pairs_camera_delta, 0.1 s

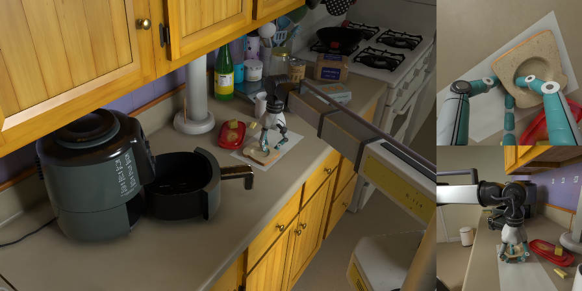R 189 4 1490, -6 86 50, -98 -15 15, 32, tips 0 -27 144, 19 11 145, -20 12 144. Camera 881, 0 -81 -58

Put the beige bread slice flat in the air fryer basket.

position x=-4 y=+0 z=+1 rotation rx=+0.0 ry=-0.7 rz=+0.8 grip=+17 thumb thumb_x=+0 thumb_y=-8 thumb_z=+2 index index_x=+11 index_y=+6 index_z=+2 middle middle_x=-10 middle_y=+5 middle_z=+2
